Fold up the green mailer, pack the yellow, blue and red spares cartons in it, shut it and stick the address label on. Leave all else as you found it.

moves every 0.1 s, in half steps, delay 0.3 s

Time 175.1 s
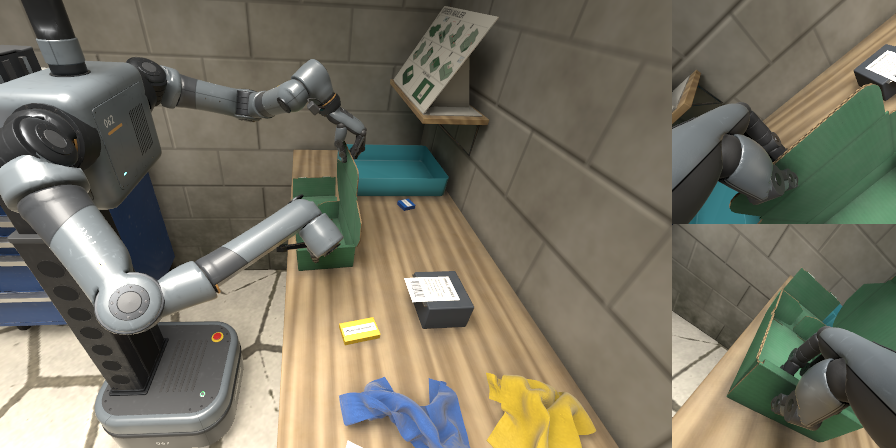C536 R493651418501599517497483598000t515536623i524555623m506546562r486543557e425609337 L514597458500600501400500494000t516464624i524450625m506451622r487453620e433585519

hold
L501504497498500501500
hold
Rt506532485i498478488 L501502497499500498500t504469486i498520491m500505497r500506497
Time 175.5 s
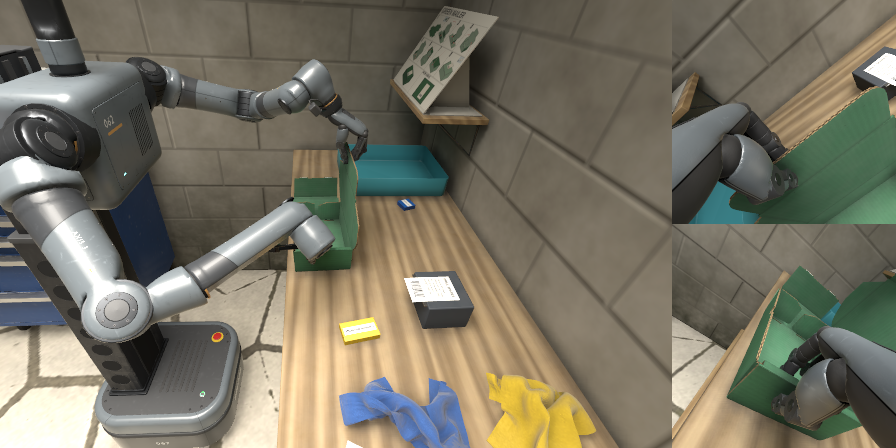C536 R492651416501598517503483598000t515536623i524555623m506546562r486543557e421610334 L515597455500600501400500494000t516464624i524451625m506451622r487452620e434584517

R498510501499496503500t507534483i498476486 L492500501501494488500t504467485i498520490
R498512501497494503500 L482498504502488479500t504466484m500506497
R500514500497492503500 L478500505502490471500
R500516500497492503500 L479504503502494466500
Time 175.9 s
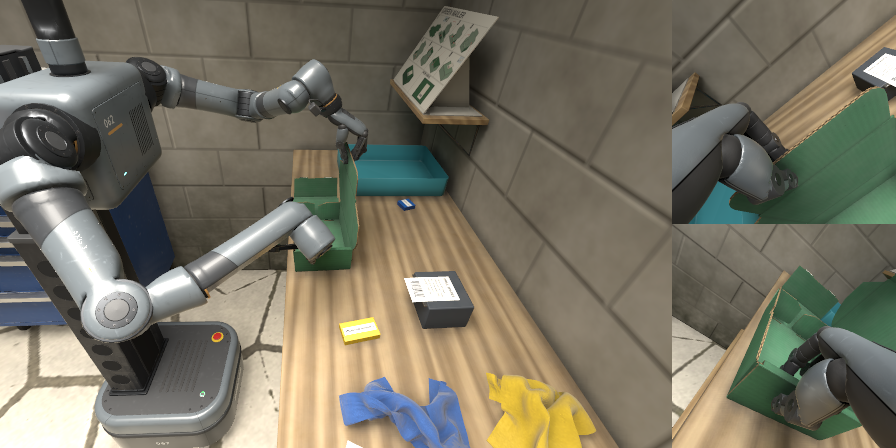C536 R492651416501598517502483598000t515536623i524555623m506546562r486543557e421610334 L515597455501600501400502493000t516464624i524451624m506451622r487452620e434584517

R501518497 L479506498502498466500
L482508495504500465500
L483514497504500465500
L484518498502500466500e467518524
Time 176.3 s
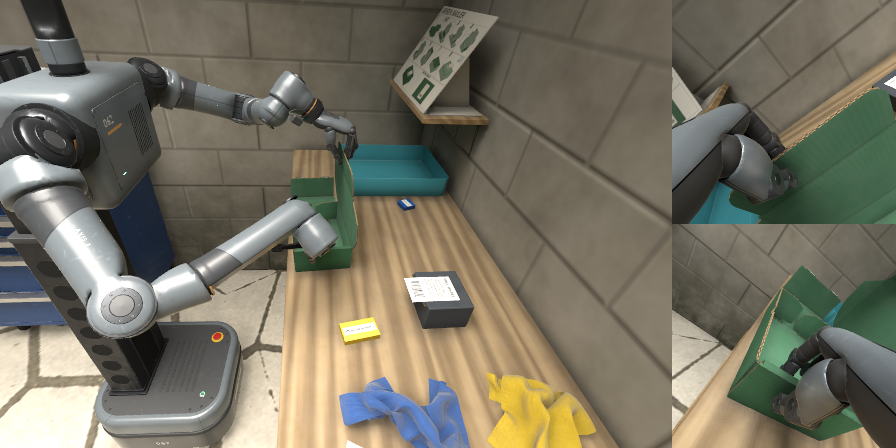C536 R492651417501599516497484599000t515537623i524555623m506546562r486543557e423609335 L510597456524597504404524488000t516464624i524451625m506450623r487451621e429589522

L486520498502500466500
L489524494504500465500t505467484m500507495r501508495
L491530495505498467500
L494534496503498468500
